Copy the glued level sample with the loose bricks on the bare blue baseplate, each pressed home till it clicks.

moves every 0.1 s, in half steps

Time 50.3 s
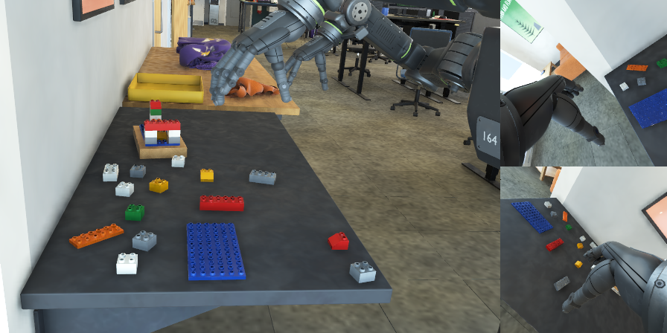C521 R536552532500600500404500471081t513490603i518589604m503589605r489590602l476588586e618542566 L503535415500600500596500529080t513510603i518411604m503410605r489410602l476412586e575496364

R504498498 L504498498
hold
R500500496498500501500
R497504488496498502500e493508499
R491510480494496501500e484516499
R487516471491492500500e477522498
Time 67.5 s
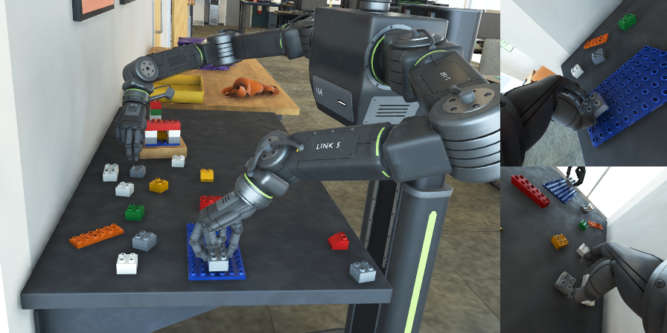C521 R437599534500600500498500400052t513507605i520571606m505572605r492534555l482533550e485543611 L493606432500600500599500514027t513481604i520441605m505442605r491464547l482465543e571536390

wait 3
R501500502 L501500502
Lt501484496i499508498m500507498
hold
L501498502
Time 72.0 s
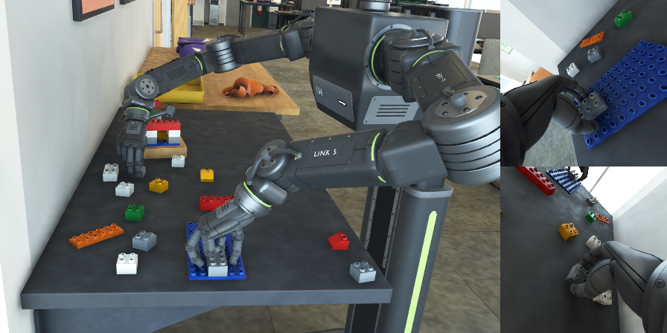C521 R437611534500600500497500400033t513517605i520562605m505562605r492534555l482533550e485547609 L493610433499600500599501512046t513491604i520430605m505434604r492465550l481466545e570537390

Rt500504500i500495500r500500501 Lt499499500i500502500m501495501r500500503l501501503
Rt500510498i500494499m500495498r500500499 Lt500497500i500504500m501495501r500500502
R501496502t502528490i499488496m500488495r500500497l500500498 L500498500m501495501r500500502l500500501
R503478501t504534486i498485495m499485494 L500478500m500501500l500500501
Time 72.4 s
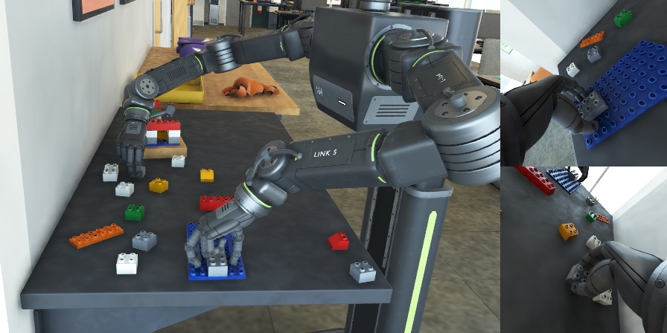C521 R437611534500600500497500400027t513519604i520559605m505559605r492534555l482533550e485547609 L493610433499600500599501512047t513490604i520431605m506429605r492466554l482466548e570537390

R505458496t503529489i498487496m499487495 L501454502500502500500t500499500m500503500l500500501
R518442476i498485496m499486495r500500498l501500498 L495430504500504500500r500500501
R535440451500498500500t503525492i499486497m500487496r500500498 L482418508502510499500
R555456419500494500500t502521494i499489498m500489497r500500498l501500498 L449422519506522499500l500500501
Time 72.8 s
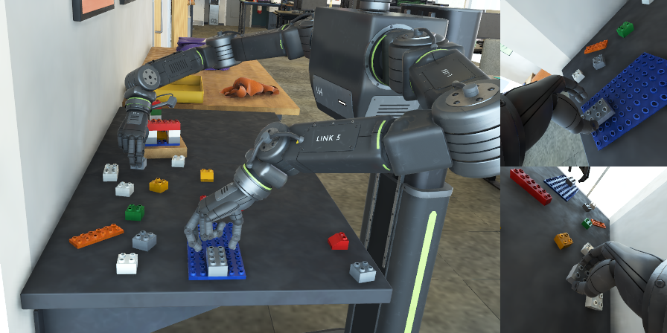C521 R439603531500600500498500400026t513521604i519559605m505559605r492534552l483533547e485544609 L492601433500600500599500510044t513489604i520432605m506432605r492466555l482466549e571534389

R572474394500492500500t501517495i499491498m500491497r500500498l500500498 L415436531509538500500t500503500i500497500m500497500
R580490377500492500500t501512497i499493498m500493498r500500498e467502443 L381460542513552499500t500504500m500496500
R585496370499492498500t501509498i500495499m500495499r500500498l500500498e463504429 L362480549514562498500i500497500l501501500
R587498369499492498500t500507499i500496499m500496499r500501498 L349492555516566497500
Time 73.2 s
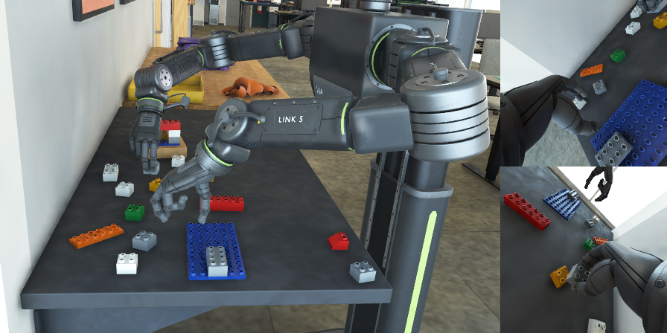C521 R451600512500600500502500400027t513519604i519559605m505559605r492533550l482533545e480544601 L475593439503600506599498484050t513492604i520429605m506429605r492466555l482467550e558531391

R588498371498492501500t500509498l500501499 L345496556516568497500
R588498371498492501500t501513497i500494499m500494498l500501499 L344498557516566497500
R590498370498492501500t501515497r500501499 L347504556514564498500
R589498368498492501500t502516496i499493498m500493497l500501499e477512385 L371526551514554498500
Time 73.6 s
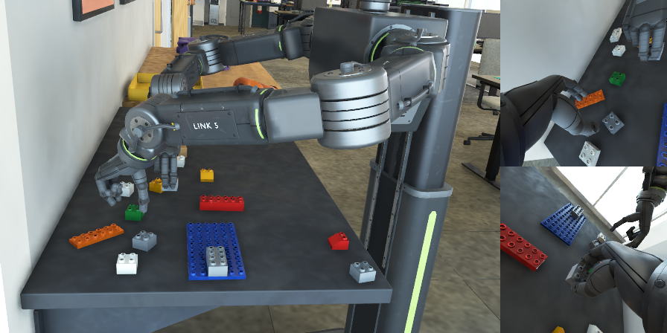C521 R466600490500600500507500400027t513519604i520559605m506559605r492534548l482534544e474546585 L449593448510599512585498448052t513493604i520429605m506428605r492466555l482467550e532534403

R588498371500492500500t502516496i499492498m499492497e484510375 L403550543511544499500
R588498371498492501500t501515496r499501499e493510371 L445566528506526499500
R588498371498492501500t501516496e504514370 L474566514503514501500
R584504377498494501500e513516375 L494548505
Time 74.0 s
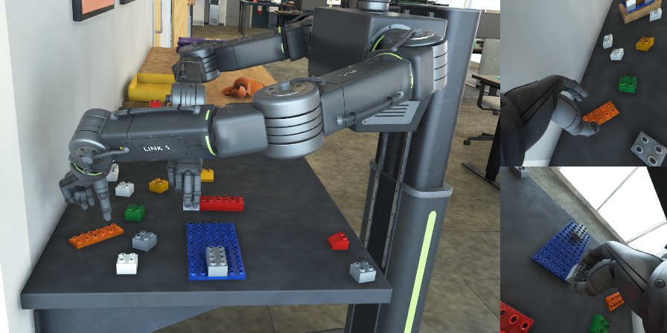C521 R480600468500600500511500401027t513520604i520559605m505559605r491535547l482535543e472548564 L436602454515598516573500432052t513493604i520429605m506428605r492466555l482467550e517543419

R575514390498494501500e520520387 L501526502
R554530422e523526417
R534542454e520526449
R516534482
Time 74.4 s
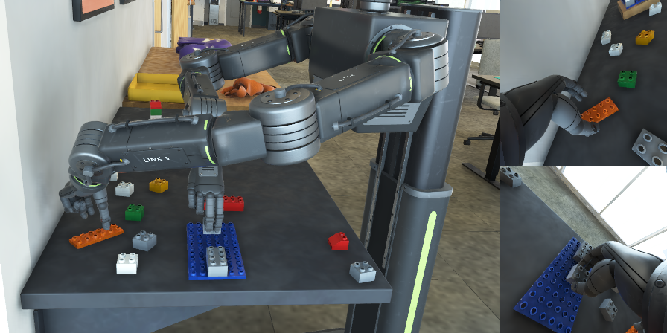C521 R490604452500600500514501401027t513520605i520559605m505559605r491536547l482535543e475551549 L436605453514598516573501431052t513493604i520429605m506428605r492466555l482467550e517545420

R505520496
hold
hold
hold
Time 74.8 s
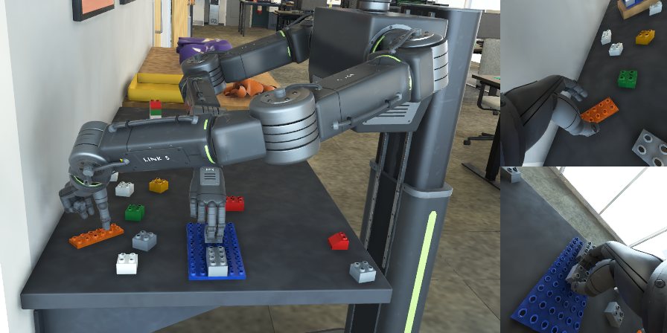C521 R490607452499600500514500401027t513520605i520559605m505559605r491536547l482535543e476553548 L436605454514598515573500431052t513493604i520429605m506428605r492466555l482467550e517545420

hold
hold
hold
R502498504 L503498503
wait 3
R503504505500498500500
R503506507500496500500
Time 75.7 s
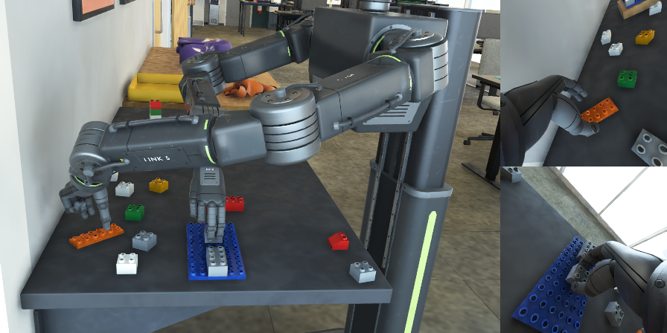C521 R491607452499600500514500401027t513520605i520559605m505559605r491536547l482535543e476553548 L436605454514598515573500431052t513493604i520429605m506428605r492466555l482467550e517545420

R503510507
R502508504
R503506503
R505502502
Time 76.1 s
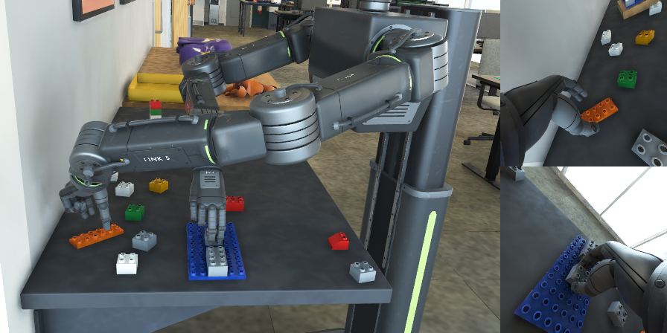C521 R491608452500600500516500401027t513520605i520559605m505559605r491536547l482535543e476553548 L436605454514598515573500431052t513493604i520429605m506428605r492466555l482467550e517545420

R504500500
R501500497
R497500499
R495500503
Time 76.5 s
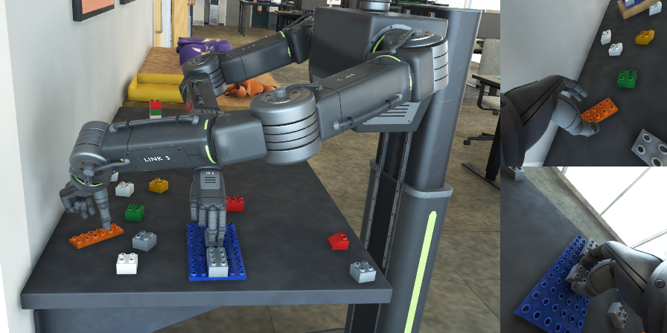C521 R491609452500600500516500401027t513520604i520559605m505559605r491536547l482535543e477554548 L436605454514598515573500431052t513493604i520429605m506428605r492466555l482467550e517545420

R497502508
R501502511
R505502506 L502498504
R505504502t502522493i498489497m500490497
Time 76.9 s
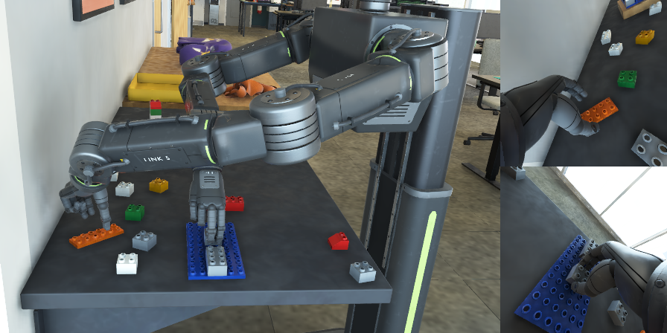C521 R490609453499600500516500401027t513520604i520559605m505559605r491536547l482535543e476554549 L436605454514598515573500431052t513493604i520429605m506428605r492466555l482467550e517545420

R504510498t504534485i498482495m500484494r500500501l500500501
R502516499t506543477i497477492m500479491
R502520499r500501500
R503522501t506543476i498477491m499479490l500500499
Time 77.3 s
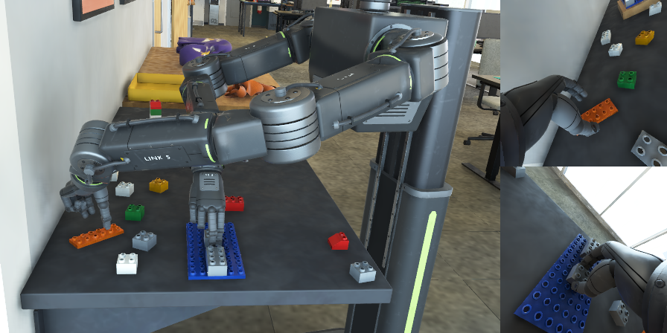C521 R490610453499600499516500401025t513520604i518558605m507558605r491536548l481535544e477554548 L436605454514598515573500431052t513493604i520429605m506428605r492466555l482467550e517545420

R503520501m497479491
Rt505542478i498478492
Rt504540480i496479493m497481492
R503518501
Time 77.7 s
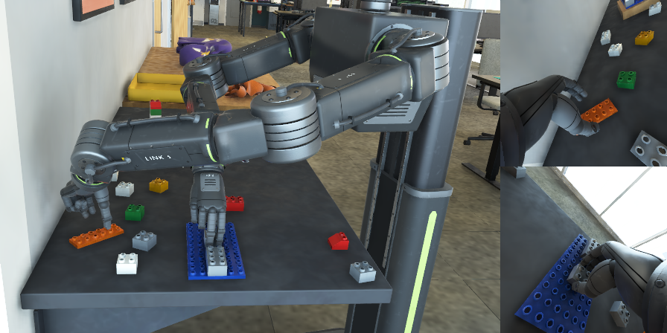C521 R491610453499600499516499401025t512520604i519558605m503558604r491536547l481535543e477555548 L436605454514598515573500431052t513493604i520429605m506428605r492466555l482467550e517546421

Rt506539481i499480493
Ri499481493m500482492
Rt505538482 Lt500501500i500499500m500501500
Lt500504501i498494501m499510497
Lt500511501i496488501m498528482
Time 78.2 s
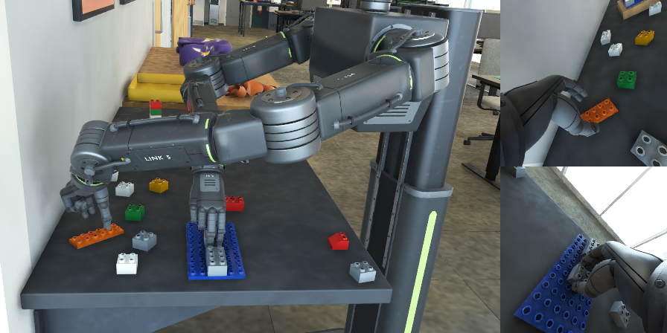C521 R491610452499600499516499401025t512519604i519557605m504557604r491536547l481535543e477555548 L436605454514598515573500431052t513494605i520427605m505430605r492466555l482467550e517546421

Lt500515499i495485499m499533467
Lt500513498i494489498m501523463
Lt500508498i496494498m501509474
hold
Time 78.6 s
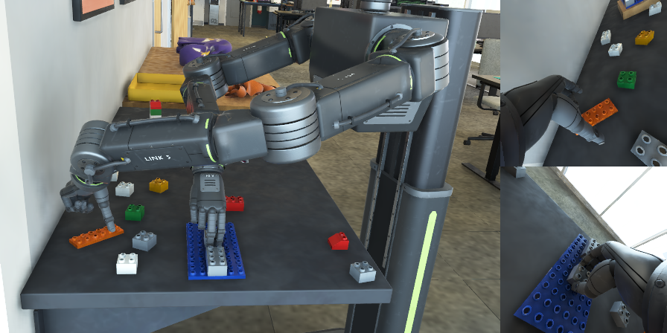C521 R491610452499600499516499401025t512519604i519557605m503557604r491536547l481535543e477555548 L436605454514598515573500431059t513509604i513412604m505463567r492466555l482467550e517546421

Lm500501496
hold
R501514502t506541479i498480493m501482492 Lt500495501i500505501
R501506502 Lt500491500i500510499
R501502502t502523493i499490497m500490497 L500510500t500488495i500511496
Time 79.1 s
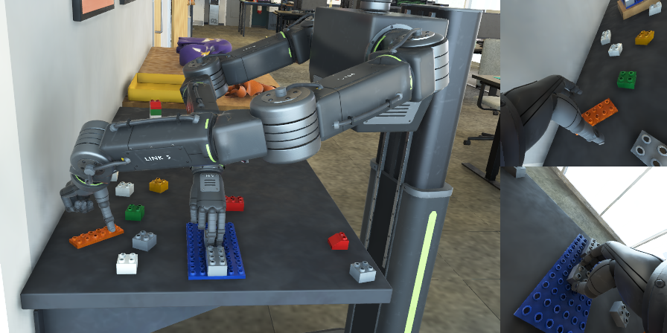C521 R491610452499600499516500401025t512520604i519557605m505557604r491536547l481535543e477555548 L436605454514598515573500431053t513506604i513416605m505464563r492466555l482467550e517546421

Rt500499500i501500500m499500500 L502528499t500487489i500512489
R503502501i500501500m498500500 L503544501t500488487i500511488
Rt500499500i500501500m499501500 L503552503t500491494i500507496
Rt500499500i500502500m499502500 L503548503t500487498i501512498m500500498r500500499l500500499
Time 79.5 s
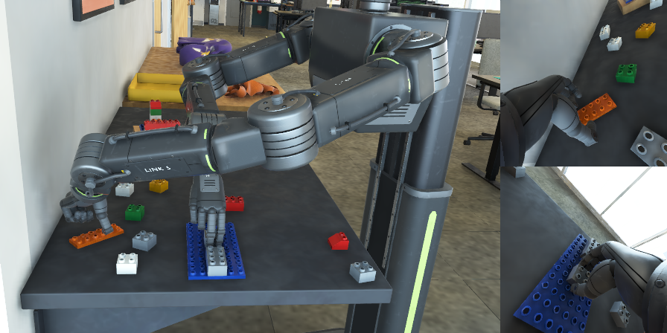C521 R491610452500600500516500401030t512517604i519559605m503558604r491536547l481535543e477555548 L436611454514598516573500431031t513491593i513431593m505464563r492466555l482467550e516549423

Rt500498500i500503500m500503500 L503538503t500498498i500501498m500500499r500501500l500500501
Rt500491499i500510500m501509500r500498502l500499503 L502522504t500494498i501507497m500500499r500500499l500500499
Rt500491500i501512501r500499503 Lt500504498i500496498m500500501r500500501l500500501
Rt501493500i501513501m502505501r500498505l501499505 Lt500503499
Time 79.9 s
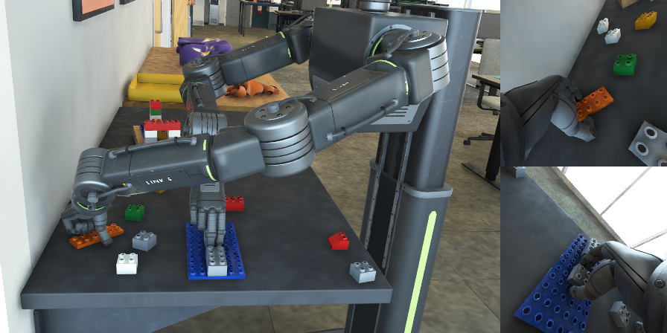C521 R491610452500600500516500401043t512510604i519566605m504566605r491535549l481534545e477555548 L436616454514598515573500431022t513485591i513437592m505464562r492466555l482467549e516552425

Rt501500500i501507500r500499503l501500503 L503502501t499505499
Ri500498500m501501501r500500502
R501500502r500500502l500500501
Ri500496500l500500501 Lt500499500i500503500
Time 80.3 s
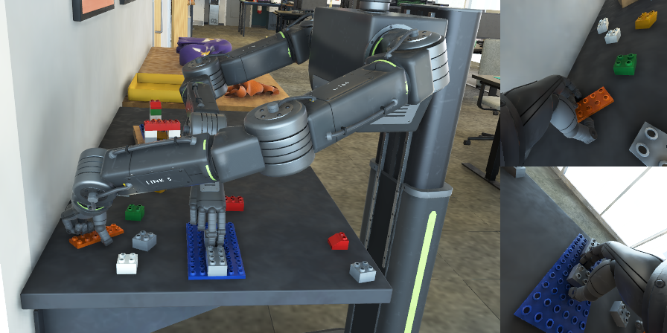C521 R491610452499600500516500401046t513510604i520570605m505567605r491535552l482534548e477555548 L436616454514598515573500431027t513488590i513433592m505464562r492466556l482467550e516552425

Rl500500501 Lt500496500i500505500
Rm501501501r500500502l500500501
Ri500499500 Lt500496500i500505500
Rm501502500 Li501505500
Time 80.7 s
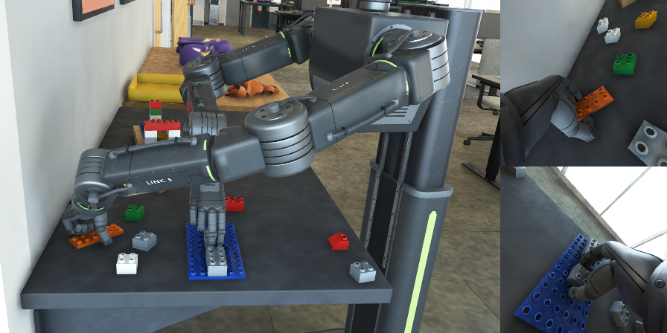C521 R490610452499600500516500401045t513510604i520568605m505567605r491534555l481534549e477555548 L436616454514598515573500431022t513485590i514438592m505464562r492466556l482467550e516552425

Li501505500
Lt501498500i501505500
Rt500501501 Lt500497500i500503500
Lt500499500i500502499m500500499r500500499l500500499
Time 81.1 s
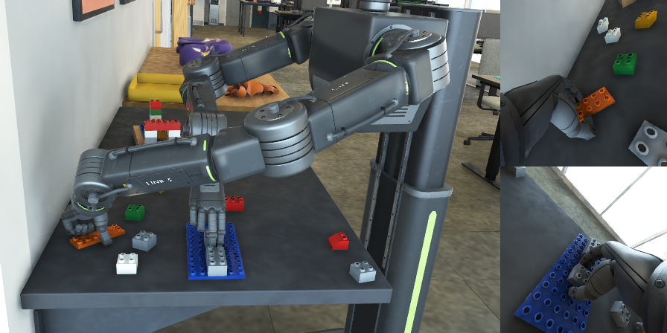C521 R491610452500600500516500401045t513510604i520567605m506569605r491534555l481534549e477555548 L436616454514598515573500431017t514483590i514442592m505464562r492466556l482467550e516552425

R503486501m499499500 Lt500497499i500504498m500500497r500500497l500500498
R501464502 Ll501500498
R499444518500490500500 L503494503t500496499i501505498m500500497l501500498
R496432544500476500500 L503484503m500500497r500500498l501500498
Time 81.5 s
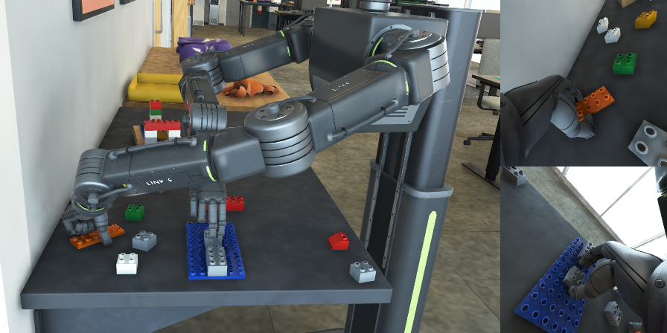C521 R490604454499600500518500402044t513511605i520568605m505568605r491534555l481534549e476553549 L436616454514598515573500431016t514482590i514442591m505464559r492466553l483467548e516552425

R492440583500458500500t500496500i500504500m500504500 L513472500500496500500t500498500i501505499r500500498l500500498e506480475
R487458623499438498500 L530462497502486499500t500499499i501504499m500500497r500500498
R485480653501422497500 L559460490503472497500r500499498l500499499
R483492667501414497500 L594460485506456495500m500500499
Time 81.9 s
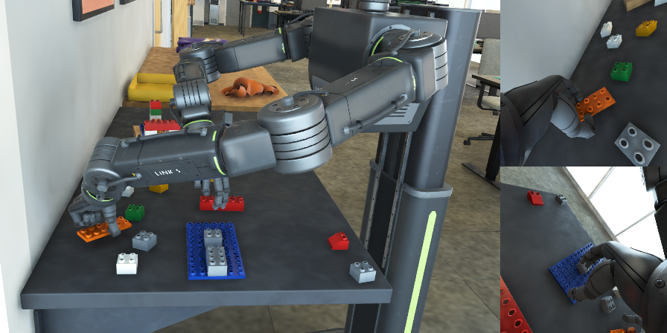C521 R488598473499600499551500414051t513508605i520571605m505571605r491534555l481534549e472548564 L441611453513598517579500439016t514482591i515442591m505463556r492466551l482467546e520547417

R483498671502410499500 L624464478508444494500i500504499m500500501
R481498672502408499500e509490600 L646466476513436494500t499498499
R482500674502408499500e506464588 L655466477515432495500m500499500l500500499
R481500672502408499500e501432579 L658466480515432495500t500497499i501505499r500500499l500499499
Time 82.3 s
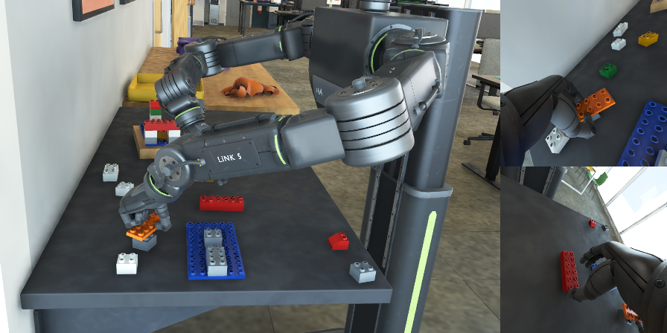C521 R485598502499600499587501450052t513507605i520571605m505572605r491534555l481534549e473547582 L464605448507596526596500471017t514482591i514442592m505463557r492465550l482466545e541537398

R481500672503410497500e501414568 L654470481516432497500m500499498
R482500669504410498500e504404560 L648476482514434498500r500499498l500499499
R482504652504420498500e506412546 L624492482513444499500
R487510623504436498500e505426529 L589512487509460500500i500505498
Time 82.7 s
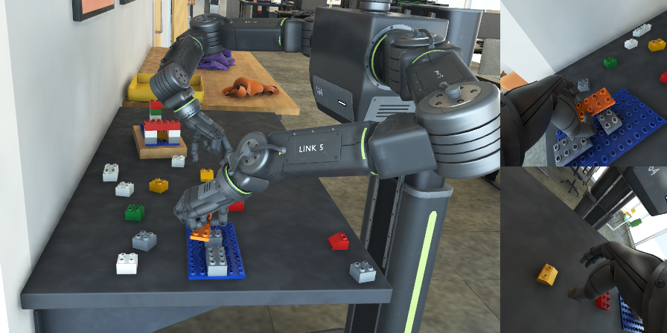C521 R482598528499600499600501497052t513507605i520571605m505572605r491534555l481534549e474532593 L487602445497594534600501507016t514482591i515442592m505462555r492464548l482465544e567535390

R490512584504456498500e501454513 L549524492504476500500
R493508547e501474502 L523522498
Lt499499499i501504499
Lm500501501r500501501l500501501
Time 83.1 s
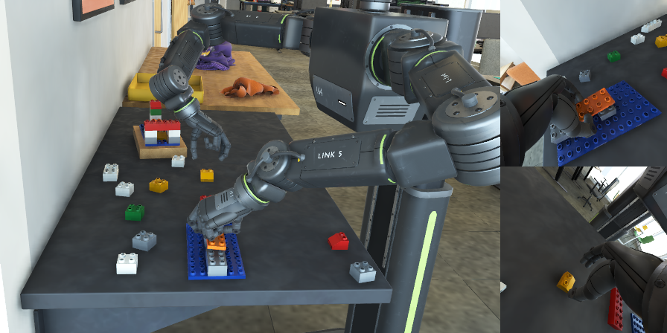C521 R480600536500600500599500512052t513507605i520571605m505572605r491534555l481534549e475526595 L491605445494593535599501514017t514482591i514442592m505462555r492464548l482465544e572537390

Lr500501502
Lm500501502
Li500503499
hold
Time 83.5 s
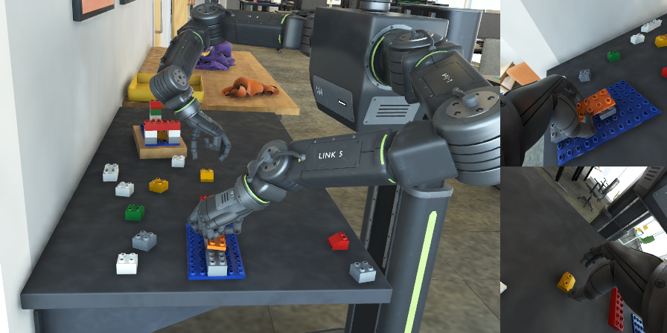C521 R481600536500600500599500512052t513507605i520571605m505572605r491534555l481534549e475526595 L491605445494593535599501514016t513482591i514443592m505464557r492465550l482466545e573537390

L500500500
L500500500
L500500500
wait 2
L499500503492498484500
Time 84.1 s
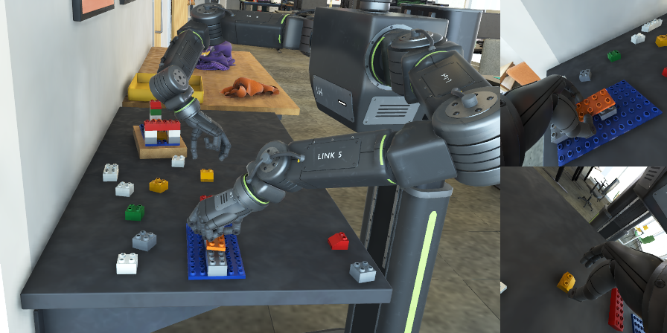C521 R481600536500600500599500512052t513507605i520571605m505572605r491534555l481534549e475526595 L491605445495593535599500514016t513482591i514442592m505464557r492465550l482466545e572537390

L497502503485498472500
R501500502 L498502505485498472500
L500504504
L503508503
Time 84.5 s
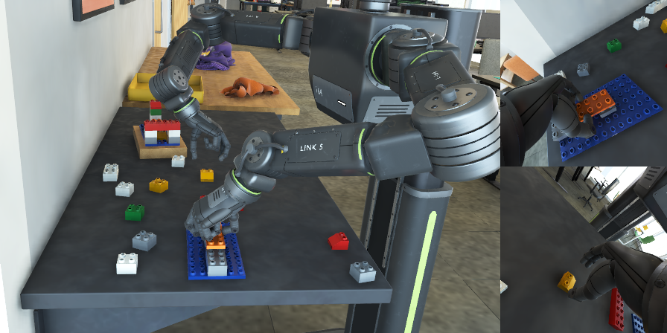C521 R480600536500600500599500512052t513507605i520571605m505572605r491534555l481534549e475526595 L491606445507596529598488516016t513482591i514443592m505464557r492465550l482466545e566536390

L503510501499500498500
L503512501
L500510500
L501508497
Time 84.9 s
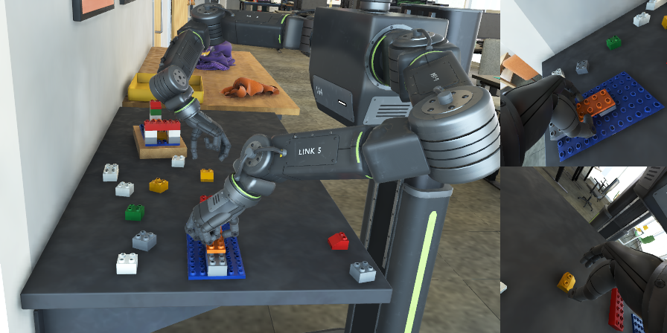C521 R481600536500600500599500512052t513507605i520571605m505572605r491534555l481534549e475526595 L491608445508596529598487516016t513482591i514442592m505464557r492465550l482466545e565537390

hold
L499502498
L496502502
L498502505
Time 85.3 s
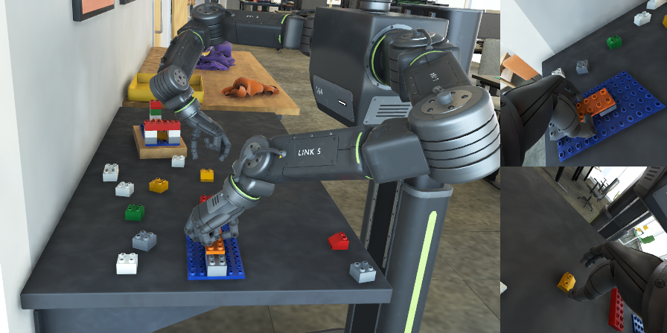C521 R481600536500600500599500512052t513507605i520571605m505572605r491534555l481534549e475526595 L491608445508596528598487516016t514482591i514442592m505464557r492465550l482466545e565537390

L502502508i501504499
L507502506t500497498m500500499
L510502502t500498499r499500499
L506502499
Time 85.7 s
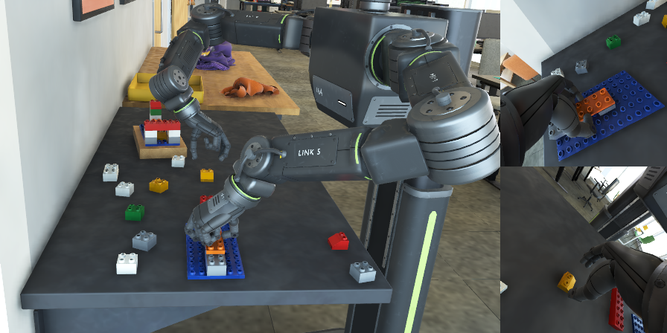C521 R480600536500600500599500512052t513507605i520571605m505572605r491534555l481534549e475526595 L491609445508596528598487516016t514481591i515442592m505463556r492465550l482466545e565537390

L503504497t499498498i500505498m500499499r500499499
L499508498r500499499l500499499
L500514500m500499499
Lt499497499i501505499
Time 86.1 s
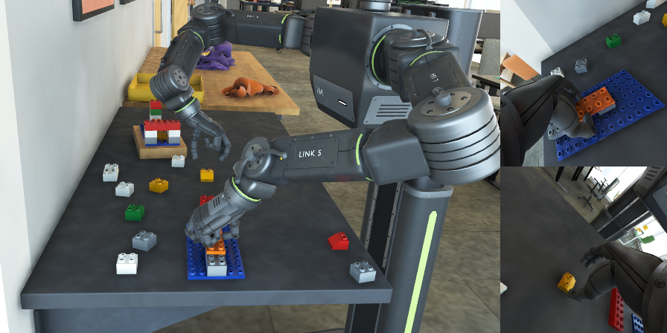C521 R481600537500600500599500512052t513507605i520571605m505572605r491534555l481534549e475526595 L491609445508596528598488516017t514482590i514442591m505462555r491464549l482465544e565537390

hold
L500510500
hold
hold
